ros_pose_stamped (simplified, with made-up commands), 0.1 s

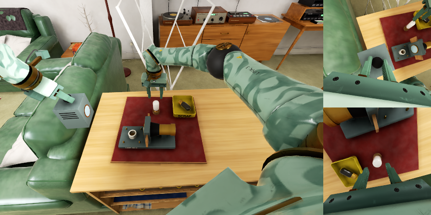R 589 -301 956, -2 0 -100, 59 81 -1, 48. L 621 47 1088, 21 -37 -91, -86 -50 0, 29. Base. Head -32 47. Camera 110 -41 1451, 58 -36 -73, -53 -85 0
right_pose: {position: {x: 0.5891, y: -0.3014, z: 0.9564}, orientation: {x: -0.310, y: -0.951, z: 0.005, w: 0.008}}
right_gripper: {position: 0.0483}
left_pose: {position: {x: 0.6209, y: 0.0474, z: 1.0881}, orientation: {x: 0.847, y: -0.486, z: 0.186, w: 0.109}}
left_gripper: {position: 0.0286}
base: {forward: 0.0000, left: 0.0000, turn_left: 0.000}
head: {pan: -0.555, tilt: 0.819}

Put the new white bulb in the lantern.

right_pose: {position: {x: 0.5888, y: -0.3009, z: 0.9437}, orientation: {x: -0.285, y: -0.958, z: 0.005, w: 0.008}}
left_pose: {position: {x: 0.6204, y: 0.0469, z: 1.0889}, orientation: {x: 0.847, y: -0.486, z: 0.187, w: 0.109}}
left_gripper: {position: 0.0189}
